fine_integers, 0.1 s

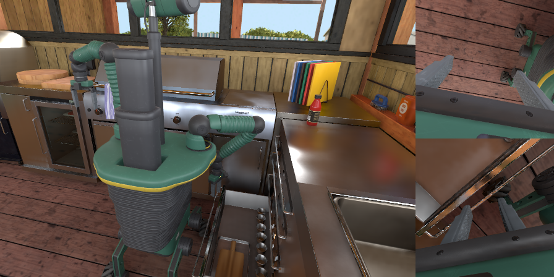R 253 -261 241, -1 0 -100, -91 41 1, 48. L 137 499 770, 0 0 -100, 0 -100 0, 110. Base. Camera -932 -470 1154, 89 21 -41, 24 -97 3
25325,-26148,24067,17064,-26268,-16,4757,13660,49851,76970,-31399,4,32,11000,0,0,0

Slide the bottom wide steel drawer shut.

28763,-22289,23142,19500,-24507,-13,4757,13646,49853,76963,-31413,0,32,11000,-3,9,1
